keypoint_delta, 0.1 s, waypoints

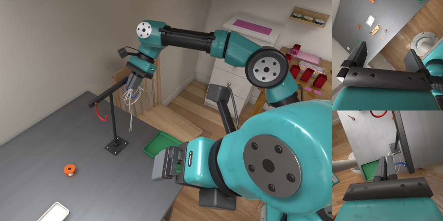R -81 516 669, -39 81 -44, -74 0 67, 4. L 64 313 187, -33 86 38, 94 35 2, 94. Camera 849, 6 69 72, 100 -9 0

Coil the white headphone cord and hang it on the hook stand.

R492505516499495490492495496 L500500500
